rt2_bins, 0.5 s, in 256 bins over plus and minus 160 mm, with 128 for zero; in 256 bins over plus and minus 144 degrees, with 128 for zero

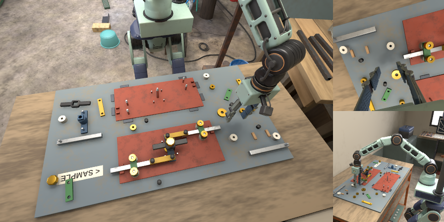R 614 188 74, 0 0 -100, 0 -100 0, 57. Base. Camera 856 -158 615, -50 14 -85, 22 97 2

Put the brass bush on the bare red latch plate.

0 95 115 134 128 128 128 150 128 128 128
